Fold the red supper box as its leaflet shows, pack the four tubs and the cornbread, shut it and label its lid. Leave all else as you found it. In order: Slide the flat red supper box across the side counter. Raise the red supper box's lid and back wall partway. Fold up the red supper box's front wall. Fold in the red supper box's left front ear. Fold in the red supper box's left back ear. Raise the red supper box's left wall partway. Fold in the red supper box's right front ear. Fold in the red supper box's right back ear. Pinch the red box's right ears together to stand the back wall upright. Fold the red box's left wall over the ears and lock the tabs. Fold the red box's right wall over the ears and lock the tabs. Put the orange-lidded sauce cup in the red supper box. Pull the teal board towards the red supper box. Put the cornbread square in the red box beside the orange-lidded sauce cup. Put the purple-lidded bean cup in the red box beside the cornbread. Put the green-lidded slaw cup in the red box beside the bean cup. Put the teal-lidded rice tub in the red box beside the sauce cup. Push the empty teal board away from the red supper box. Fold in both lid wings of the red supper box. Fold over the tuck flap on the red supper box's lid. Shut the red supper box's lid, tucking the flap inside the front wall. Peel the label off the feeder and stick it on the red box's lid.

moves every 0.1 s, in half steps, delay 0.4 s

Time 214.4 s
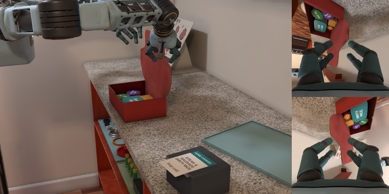C518 R514561544500572570400494506036t519474631i519526631m481526631r481474631e450519460 L485561629544572446574506567036t519526632i519474631m481474631r481526631e388535684

hold
hold
hold
R498520522 L511520482
R497542543 L524542465
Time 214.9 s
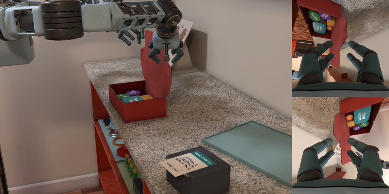C518 R515561544501571571400499502036t519474631i519526631m481526631r481474631e451519461 L486561628544571445578500563036t519526632i519474631m481474631r481526631e390536683

R499558558e532508536 L535558454
R500560560500502500500e531506538 L537560454500498500500
R498554551500514500500 L532554457500488500500
R493544540500528500500 L520544464500474500500
R490524522498542499500 L506526477501458498500
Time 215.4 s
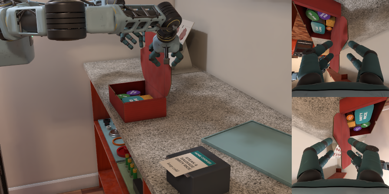C518 R515566549500571571400499501036t519474631i519526631m481526631r481474631e453520463 L489566624544571445578501563036t519526632i519474631m481474631r481526631e393538681

R486508507499554498500 L493510488501448498500
R484500498499560498500 L485500494501442498500e492488508
R482498497501560498500e481478480 L485498494500440500500
R482498497500560500500e487492486 L483498493500438500500
R480498499500560500500e494504492 L484498491500438500500
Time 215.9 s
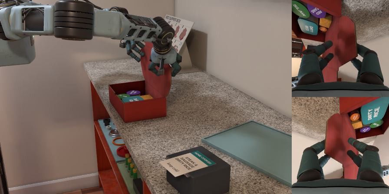C518 R515576558513572568402499520036t519474631i519526631m481526631r481474631e456521467 L495576616552571454565501576036t519526632i519474631m481474631r481526631e398542677

R478498504500562500500t500501500e506502508 L485498486500438500500t500500499
R477496510500562500500 L487498478500438500500t500499499
R474496518501562498500t500501499 L491498471501438498500m500502500
R475496524501562498500t500502499 L493498465502438499500
R472496534501558498500 L497498458502440501500m500501500
